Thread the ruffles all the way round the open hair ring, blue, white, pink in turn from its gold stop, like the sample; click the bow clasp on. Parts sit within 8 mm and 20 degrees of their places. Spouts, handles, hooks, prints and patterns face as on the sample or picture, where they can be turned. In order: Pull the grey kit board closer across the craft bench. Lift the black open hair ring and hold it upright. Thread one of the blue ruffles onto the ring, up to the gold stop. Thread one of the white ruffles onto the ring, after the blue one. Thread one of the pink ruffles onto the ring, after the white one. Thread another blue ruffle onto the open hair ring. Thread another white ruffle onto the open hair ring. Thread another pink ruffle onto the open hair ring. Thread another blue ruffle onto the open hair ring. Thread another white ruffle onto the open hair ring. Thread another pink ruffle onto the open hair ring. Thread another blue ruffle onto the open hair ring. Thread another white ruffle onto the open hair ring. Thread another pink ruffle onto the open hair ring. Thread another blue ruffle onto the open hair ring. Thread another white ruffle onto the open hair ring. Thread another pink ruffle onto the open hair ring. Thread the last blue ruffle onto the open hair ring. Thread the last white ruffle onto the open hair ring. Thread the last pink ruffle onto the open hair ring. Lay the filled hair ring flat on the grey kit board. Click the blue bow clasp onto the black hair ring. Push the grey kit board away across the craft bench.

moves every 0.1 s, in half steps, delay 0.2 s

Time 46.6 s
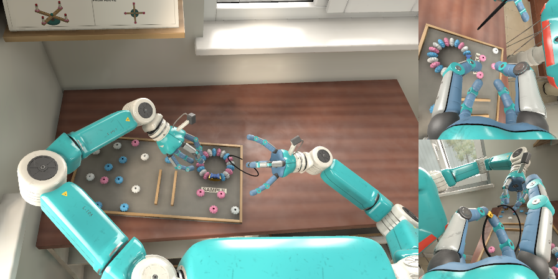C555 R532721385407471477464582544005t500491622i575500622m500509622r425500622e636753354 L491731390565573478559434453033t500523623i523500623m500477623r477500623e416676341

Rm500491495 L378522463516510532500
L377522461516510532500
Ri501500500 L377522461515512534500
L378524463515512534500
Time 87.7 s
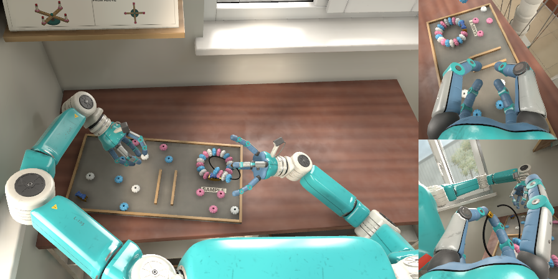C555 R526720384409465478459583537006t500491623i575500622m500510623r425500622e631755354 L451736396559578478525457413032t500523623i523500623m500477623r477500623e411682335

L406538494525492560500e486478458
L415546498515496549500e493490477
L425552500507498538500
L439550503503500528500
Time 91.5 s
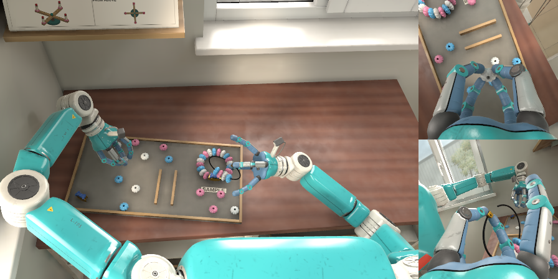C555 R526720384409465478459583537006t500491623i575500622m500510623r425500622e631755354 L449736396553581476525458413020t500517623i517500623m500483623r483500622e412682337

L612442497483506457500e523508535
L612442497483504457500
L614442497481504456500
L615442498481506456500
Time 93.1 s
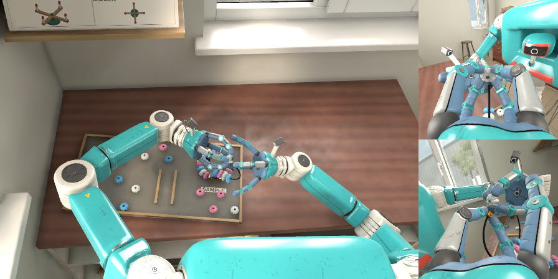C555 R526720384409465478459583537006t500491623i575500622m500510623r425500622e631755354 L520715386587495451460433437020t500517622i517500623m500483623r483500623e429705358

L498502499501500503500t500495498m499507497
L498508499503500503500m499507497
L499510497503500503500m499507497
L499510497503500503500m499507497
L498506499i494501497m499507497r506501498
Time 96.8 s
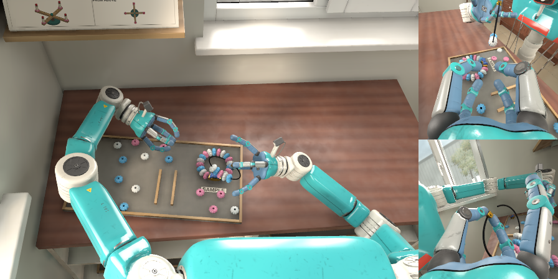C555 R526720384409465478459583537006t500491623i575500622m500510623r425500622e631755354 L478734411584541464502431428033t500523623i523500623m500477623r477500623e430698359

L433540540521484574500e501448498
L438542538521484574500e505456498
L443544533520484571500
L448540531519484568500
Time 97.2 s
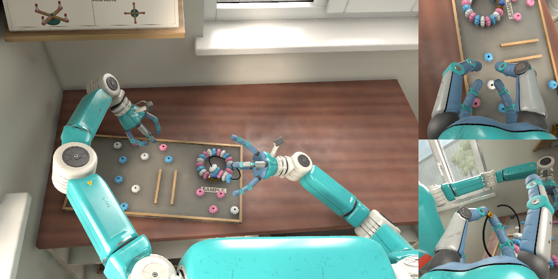C555 R526720384409465478459583537006t500491623i575500622m500510623r425500622e631755354 L461744421552583482544455422033t500523623i523500623m500477623r477500623e431687359

L460530524516486556500
L474520514511492538500
L486508507505496518500
L497500501502498505500
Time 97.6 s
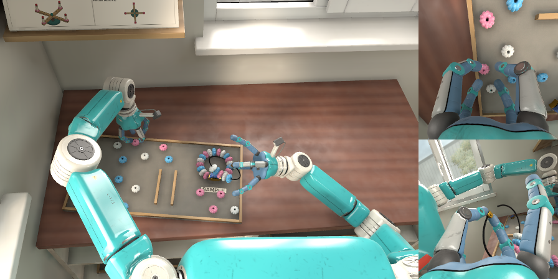C555 R526720384409465478459583537006t500491623i575500622m500510623r425500622e631755354 L449754429508600498566493425033t500523623i523500623m500477623r477500623e433681360

L501496498
hold
hold
hold
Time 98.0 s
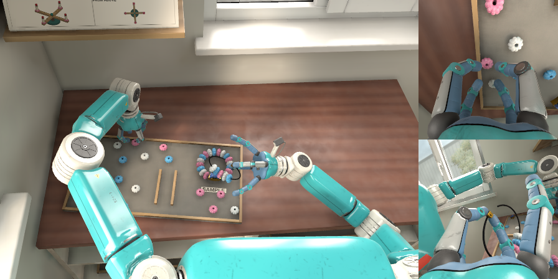C555 R526720384409465478459583537006t500491623i575500622m500510623r425500622e631755354 L447755430500600500568501426033t500523623i523500623m500477623r477500623e434681361

L501504494t500505500i506500500m500494500r494500500
L501512489
L499516488
L501518489i502500500
L501522489
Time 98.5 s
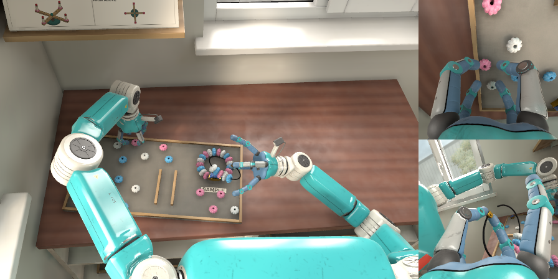C555 R526720384409465478459583537006t500491623i575500622m500510623r425500622e631755354 L447757429500600500568500426042t500527623i528500623m500473623r472500623e434681361

L499526493
L500528496
L501526498
L501514498
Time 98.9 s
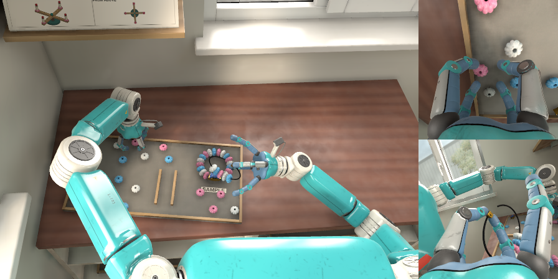C555 R526720384409465478459583537006t500491623i575500622m500510623r425500622e631755354 L447763427500600500568500426044t500528623i529500623m500471623r471500623e433683360

hold
hold
Lt500497500i496500500m500503500r504500500
L500496500t500496500m500504500
Li495500500m500504500
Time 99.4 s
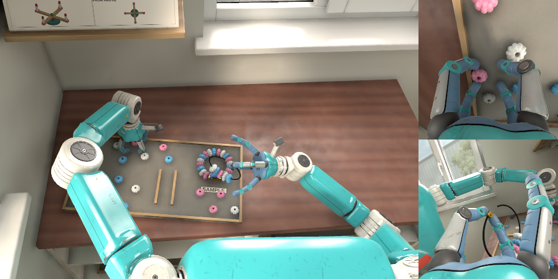C555 R526720384409465478459583537006t500491623i575500622m500510623r425500622e631755354 L447766427500600500568501426043t500528623i528500623m500472623r471500623e433685361

L501496498t500496500m500504500r505500500
L500496491t500499500i497500499m500503499r503500499
L499498484t500497498i492500497m500507497r507500497
L500498480t500494497i488500494m500512495r510500495
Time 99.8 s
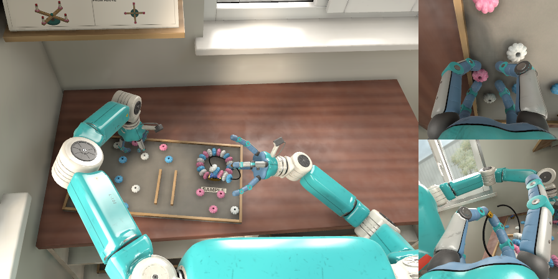C555 R526720384409465478459583537006t500491623i575500622m500510623r425500622e631755354 L448766427500600500568500426035t500523623i524500623m500475623r476500623e432685360

L499496482i488500495r509500496
L499496488t500499499i493500497m500507497r503500499
L499496493t500505502i501500500m500501500r493500503
Lt500509503i506500501m500496501r488500504
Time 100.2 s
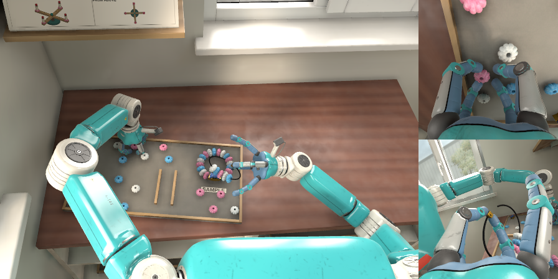C555 R526720384409465478459583537006t500491623i575500622m500510623r425500622e631755354 L447766423500600500568501426027t500518620i521500621m500477622r485500619e430684358

Li506500502m500496501r489500504
Li505500502m500496501
Li502500501m500498501r497500501
hold
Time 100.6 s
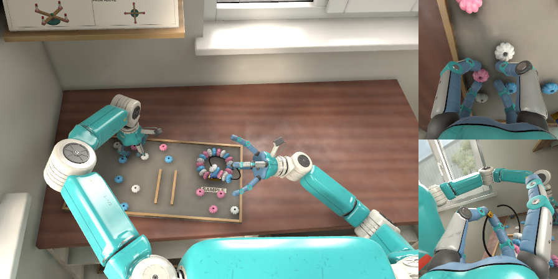C555 R526720384409465478459583537006t500491623i575500622m500510623r425500622e631755354 L447766423500600500568501426038t500526622i525500622m500474623r476500622e430683358

L500498504
L499500511m500501500
L500500513
L500500513t500497501i495500500m500505500r505500500
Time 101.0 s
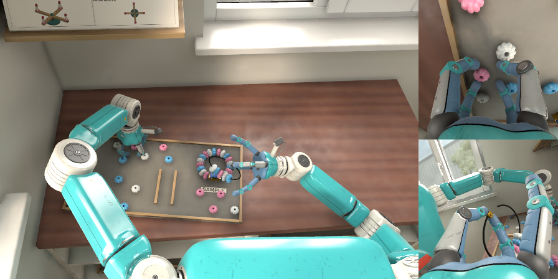C555 R526720384409465478459583537006t500491623i575500622m500510623r425500622e631755354 L447766424500600500568500426041t500527623i527500623m500472624r473500623e430684358

L500500509t500489501i489500500m500511500r512500500
L501502503t500497499i494500498m500506498r506500498
Lt500492497i490500496m500510496r510500496
Lt500492497i491500497m500510497r509500497
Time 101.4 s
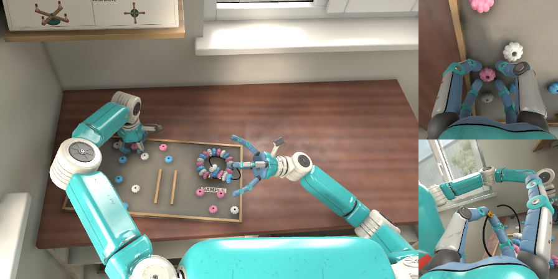C555 R526720384409465478459583537006t500491623i575500622m500510623r425500622e631755354 L447766426500600500568500426031t500523624i521500624m500479624r478500624e432685360

Lm500508498r507500498
Lt500495499
Lr506500498
L498498499i494500497
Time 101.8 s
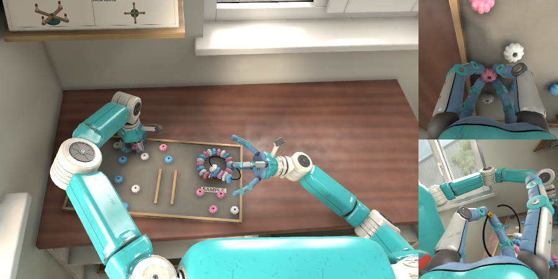C555 R526720384409465478459583537006t500491623i575500622m500510623r425500622e631755354 L447766426500600500568500426021t500519623i517500622m500484622r482500622e432685360

L500480500
L503458497499502497500e500474496
L525430485495506482500
L549412470490508465500
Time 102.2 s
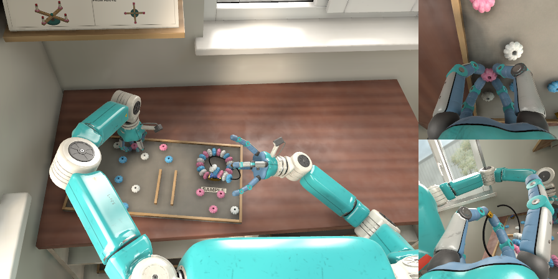C555 R526720384409465478459583537006t500491623i575500622m500510623r425500622e631755354 L448762426501600500567499426021t500519623i517500622m500484622r482500622e432683360

L567412460488512450500
L578420455487514443500
L582424452485516442500
L582426452485516442500
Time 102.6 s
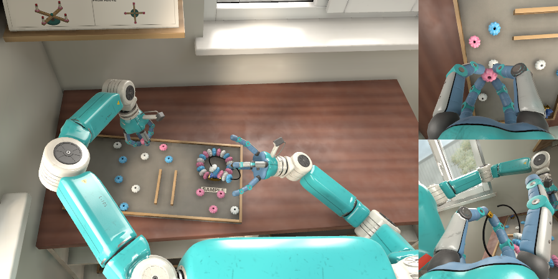C555 R526720384409465478459583537006t500491623i575500622m500510623r425500622e631755354 L459746420528596492559477422021t500519623i517500622m500484622r482500622e428679356

L584426451485516442500
L584428451485516442500e493512497
L584428453483516441500
L585428454483514441500
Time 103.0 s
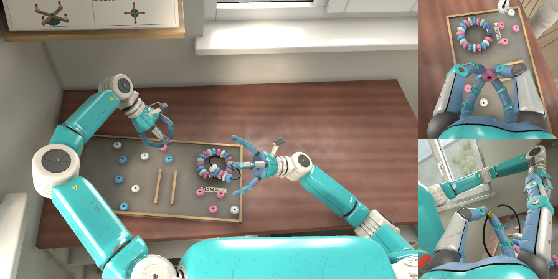C555 R526720384409465478459583537006t500491623i575500622m500510623r425500622e631755354 L481728408567570475528445422021t500519623i517500622m500484622r482500622e424681352

L587430450485514442500
L590436449485514442500
L596454445484516440500e510544516
L599478444485516442500
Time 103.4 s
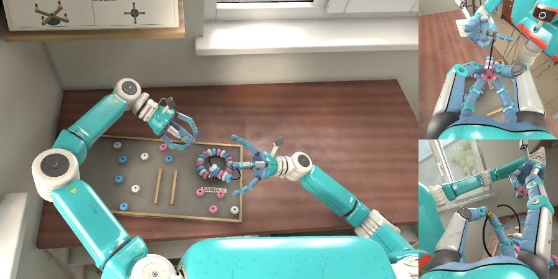C555 R526720384409465478459583537006t500491623i575500622m500510623r425500622e631755354 L498714399585538462498432427021t500519623i517500622m500484622r482500622e423685353

L581502454489512453500
L560518466492508465500
L535528481495504482500
L518530491
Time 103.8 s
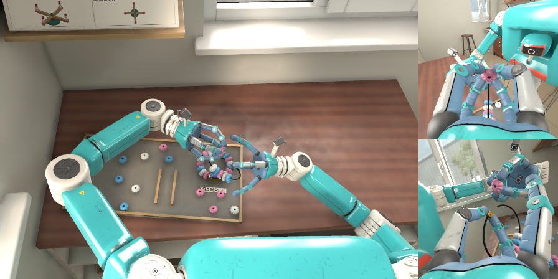C555 R526720384409465478459583537006t500491623i575500622m500510623r425500622e631755354 L516710388587500452464433435021t500519623i517500622m500484622r482500622e426697356

L506520496
L502506496500500500500
L499498497
hold
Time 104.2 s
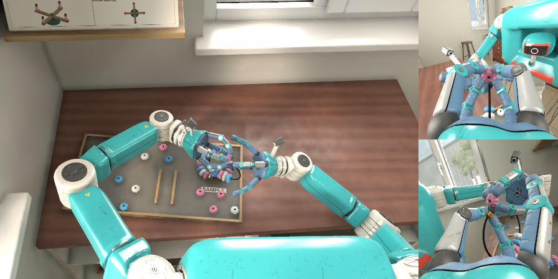C555 R526720384409465478459583537006t500491623i575500622m500510623r425500622e631755354 L520716387587495451460433437021t500519623i517500622m500484622r482500622e429704358

hold
Li494499498m500506497r507499497
L501500498i494499498r507499497
L503506499501500503500i494499498r507499497
L503510499503500503500i494499497r506499497
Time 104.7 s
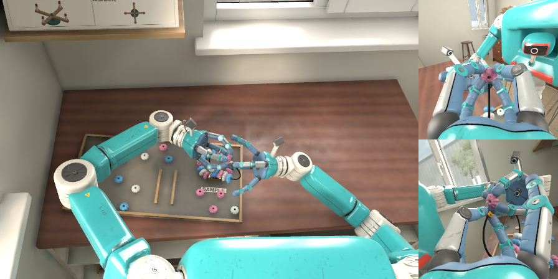C555 R526720384409465478459583537006t500491623i575500622m500510623r425500622e631755354 L520716387587495451460433437021t500519623i517500622m500484622r482500622e429704358

L500510500503500503500i494499497r506499497
L498506499503500503500i494499498r506499498
L498502499i494499498r506499498
L497498501i494499498r506499498
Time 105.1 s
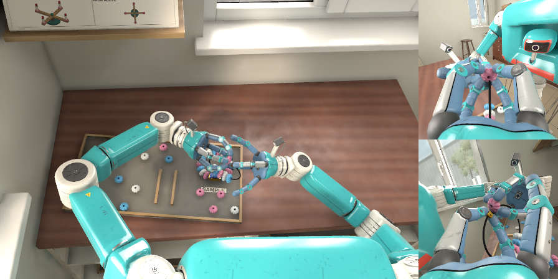C555 R526720384409465478459583537006t500491623i575500622m500510623r425500622e631755354 L520718387587497451461433436021t500519623i517500622m500484622r482500622e429704358

L495498502i494499497r506499497
L492498503497500497500i494499497r506499497
L489498504496500494500i494499497r506499497
L489500504494500489500t500497499i494499498r506499498e504512502
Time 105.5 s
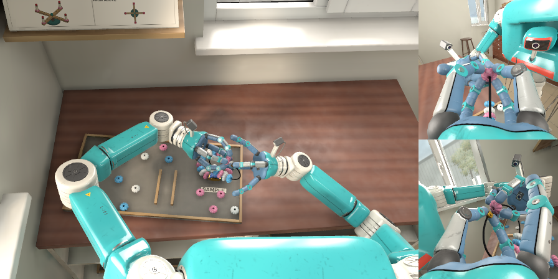C555 R526720384409465478459583537006t500491623i575500622m500510623r425500622e631755354 L519718387587498450462434436021t500519623i517500622m500484622r482500622e429705358

L489502506491502482500i494499498r506499498
L489504506488502479500i494499498r506499498
L489504506487502476500i494499497r506499497
L489504504488502479500i494499497r506499497
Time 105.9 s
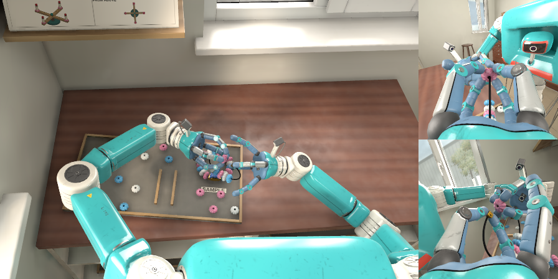C555 R526720384409465478459583537006t500491623i575500622m500510623r425500622e631755354 L517719389586486450455434440021t500519623i517500622m500484622r482500622e431710358

L493502501490502484500i494499497r506499497
L496500500494500489500i494499498r506499498
Li494499498r506499498
Li494499498r506499498
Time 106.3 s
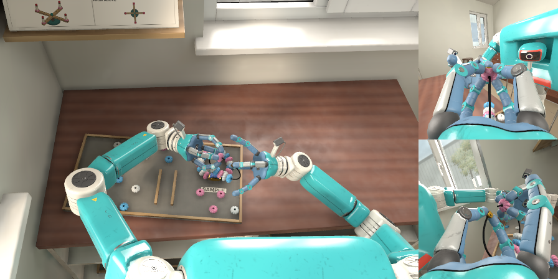C555 R526720384409465478459583537006t500491623i575500622m500510623r425500622e631755354 L514720390582470451445436446021t500519623i517500622m500484622r482500622e433716358

Li494499498r506499498
Li494499497r506499497
Lt500498499i497499499m500503499r503499499
L498498499t500499500i499500500m500501500r501500500
Lt500502500i502500500m500499500r498500500
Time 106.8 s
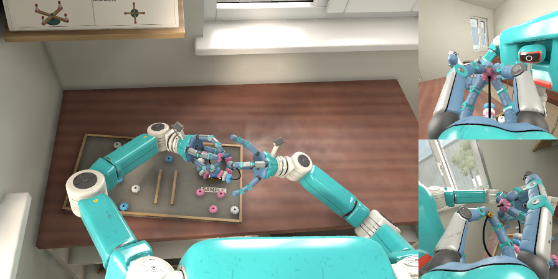C555 R526720384409465478459583537006t500491623i575500622m500510623r425500622e631755354 L514720390582469452444437446021t500519623i517500622m500484622r482500622e433716358

Lt500503500i503500500m500497500r497500500
L492498503t500503500r497500500
L479502512i503500500m500497500
L456506524504500506500i503500500m500496500
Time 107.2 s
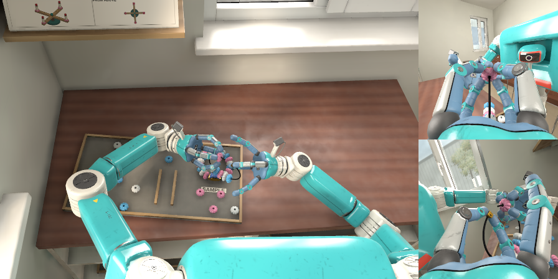C555 R526720384409465478459583537006t500491623i575500622m500510623r425500622e631755354 L513720391582469452444437446027t500522623i519500623m500482622r480500622e433716358

L432504537509500518500r499500501e498474508
L412506543516498532500m500497501r499500501e492454507
L399514537525496547500i501500501e485440504
L395524531530496558500r499500500e482434496
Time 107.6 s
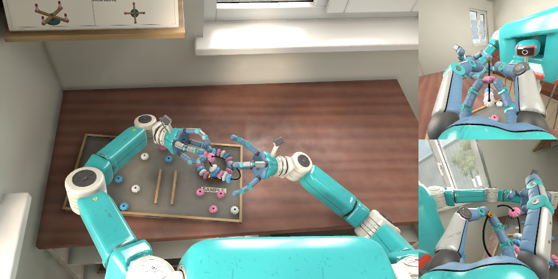C555 R526720384409465478459583537006t500491623i575500622m500510623r425500622e631755354 L500722398585483451453434442031t500523623i522500623m500478622r478500623e432711359

L396528525534496564500
L400532522535498567500
L398532521534496569500
L400532522534496569500
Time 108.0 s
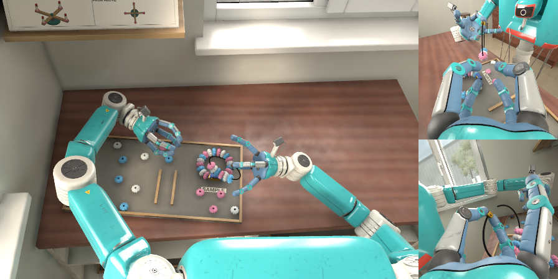C555 R526720384409465478459583537006t500491623i575500622m500510623r425500622e631755354 L477730404583534455485436425032t500523623i523500623m500477623r477500623e428698357

L400532520534496569500
L408536519532496568500e480450476
L415544518532496568500e480452471
L429550516533498566500
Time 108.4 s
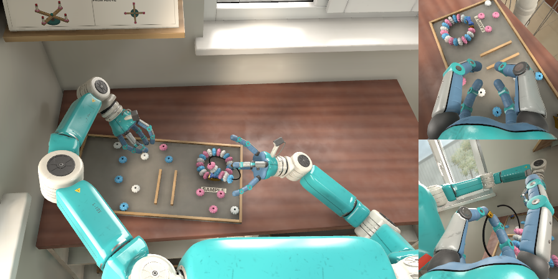C555 R526720384409465478459583537006t500491623i575500622m500510623r425500622e631755354 L455739410554579472516457411032t500523623i523500623m500477623r477500623e423687353

L441556512535496567500
L458554509530496558500
L475540506522498543500
L487524505512500526500
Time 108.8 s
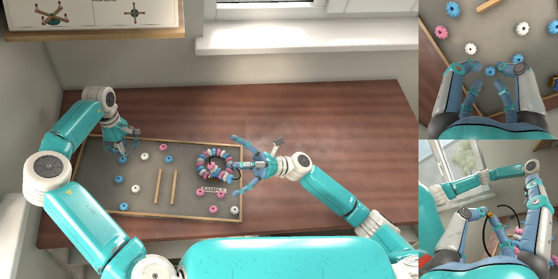C555 R526720384409465478459583537006t500491623i575500622m500510623r425500622e631755354 L441752413511599494531491405032t500523623i523500623m500477623r477500623e420680348

L495508502506500511500
hold
hold
hold
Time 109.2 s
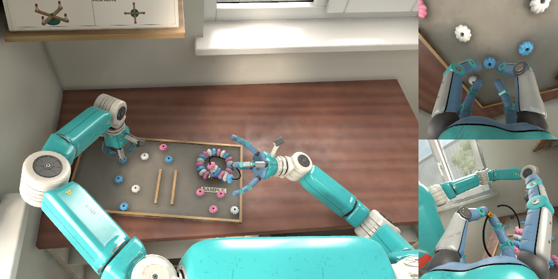C555 R526720384409465478459583537006t500491623i575500622m500510623r425500622e631755354 L439756414499600500531500405032t500523623i523500623m500477623r477500623e420680348

L500510496
L499522493
L501532494
L500534496
L499532497
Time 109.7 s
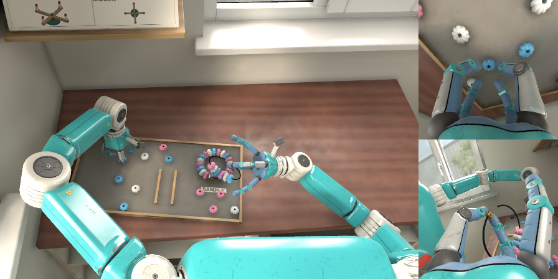C555 R526720384409465478459583537006t500491623i575500622m500510623r425500622e631755354 L439759413499600500532500405032t500523623i523500623m500477623r477500623e420682348

L501524498t500495500i495500500m500504500r504500500
L501514498i494500500m500505500r505500500
Lt500494500i494500500m500505500r505500500
Lt500499499i498500499m500501499r502500499
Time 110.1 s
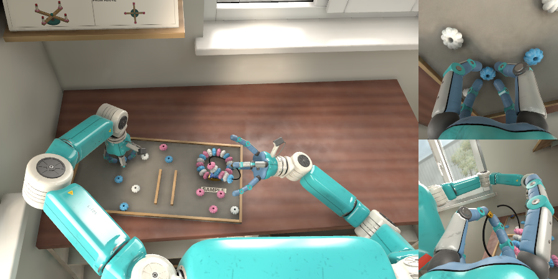C555 R526720384409465478459583537006t500491623i575500622m500510623r425500622e631755354 L439766413499600500531500405028t500520623i521500623m500479623r478500623e420685349

Lt500495498i492500497m500506497r506500497
Lt500495498i491500496m500508497r507500497
L497498497500500500500t500495498
L497480497497500492500
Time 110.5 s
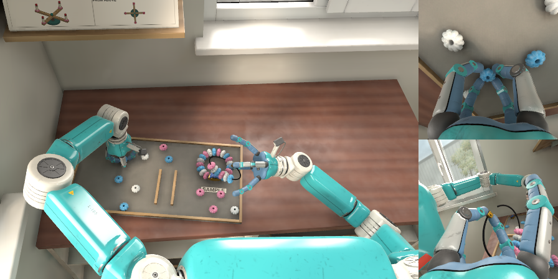C555 R526720384409465478459583537006t500491623i575500622m500510623r425500622e631755354 L440766413500600500531500405021t500517623i518500623m500482622r483500622e420685349

L501456498491500482500
L520424494484502468500
L543406487478504457500
L569410479476504451500
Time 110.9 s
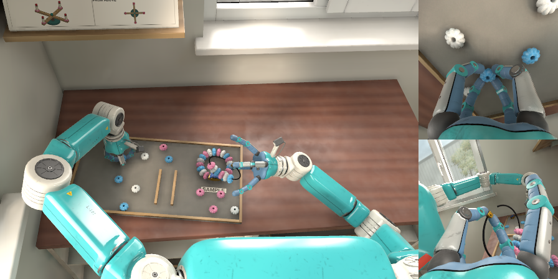C555 R526720384409465478459583537006t500491623i575500622m500510623r425500622e631755354 L440760413509599495531493405020t500517623i517500623m500483623r483500622e419684348

L589422475476502451500e510496511
L599428473476502451500e512496512
L599428473476504451500
L597430472476504451500
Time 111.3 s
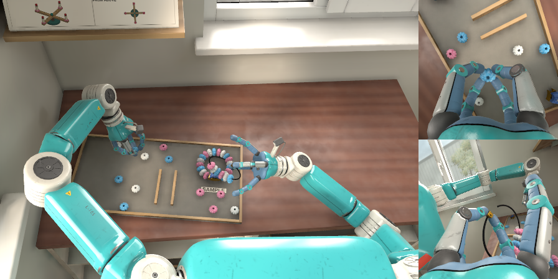C555 R526720384409465478459583537006t500491623i575500622m500510623r425500622e631755354 L457741408542588478522467408020t500517623i517500623m500483623r483500622e421682350

L599430471474504451500
L599430471474504451500
L599430471476502451500e511514514
L600432469476502451500
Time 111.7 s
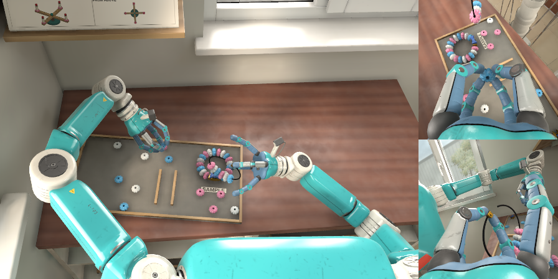C555 R526720384409465478459583537006t500491623i575500622m500510623r425500622e631755354 L476728403566566464506448415020t500517623i517500623m500483623r483500622e423684352

L601436467476502451500
L604454460475502449500
L605476454474502451500e510552511
L589500455479502459500e514554513
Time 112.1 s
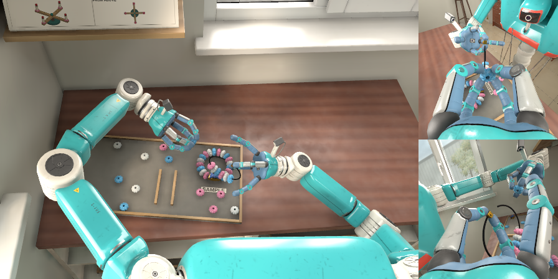C555 R526720384409465478459583537006t500491623i575500622m500510623r425500622e631755354 L501711396585526453480435427020t500517623i517500623m500483623r483500622e426691355

L566518462486502469500e512552508
L539528478492502483500e511542505
L518530489498500495500
L506518496
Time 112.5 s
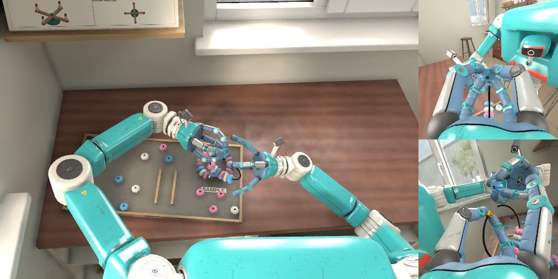C555 R526720384409465478459583537006t500491623i575500622m500510623r425500622e631755354 L517711388587497451462433436020t500517623i517500623m500483623r484500622e428700357

L502506496i494501498r505501498
hold
hold
L499504497502500501500
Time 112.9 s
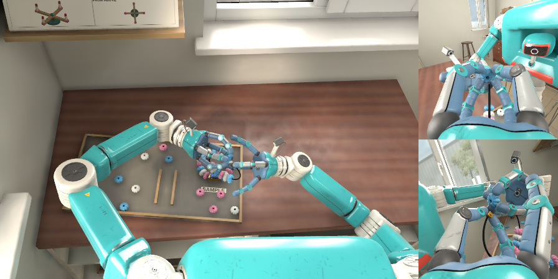C555 R526720384409465478459583537006t500491623i575500622m500510623r425500622e631755354 L520715387587494451460433437020t500517623i518500623m500483623r484500622e429704358

L497510497
L499510497503500503500
L498508499502500505500
L498504499
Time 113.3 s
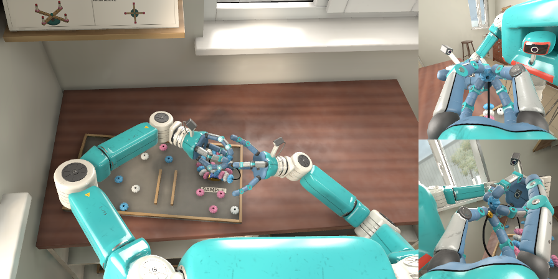C555 R526720384409465478459583537006t500491623i575500622m500510623r425500622e631755354 L520717386587495451460434437020t500517623i518500623m500483623r484500622e429704358

L496502498
L496500500
L495498502501500498500
L492498503498500495500
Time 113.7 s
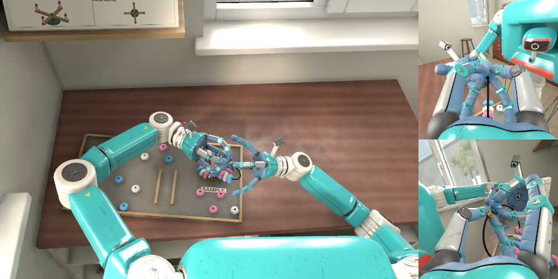C555 R526720384409465478459583537006t500491623i575500622m500510623r425500622e631755354 L519719387587497451462433436020t500516623i518500623m500483623r484500622e429704357

L489498504495500491500
L489500506493502486500
L489502506490502480500
L489504506486502478500i493501497m500507496r504501498
